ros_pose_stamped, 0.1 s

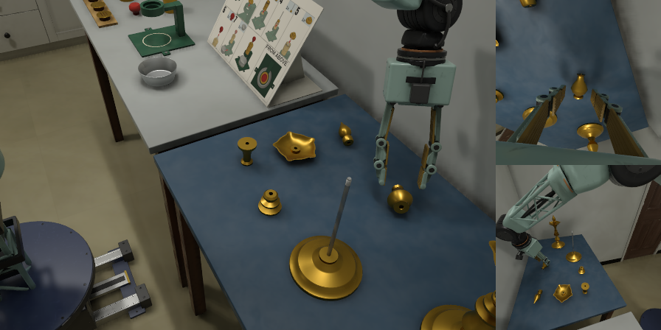R 567 928 82, 35 -17 -92, 63 77 10, 69. Camera 970 332 730, -63 34 -70, 46 89 2
pose: {position: {x: 0.5668, y: 0.9281, z: 0.0823}, orientation: {x: 0.340, y: 0.919, z: -0.018, w: 0.199}}
gripper: {position: 0.0690}

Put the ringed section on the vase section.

pose: {position: {x: 0.5695, y: 0.9274, z: 0.0743}, orientation: {x: 0.336, y: 0.920, z: -0.017, w: 0.199}}
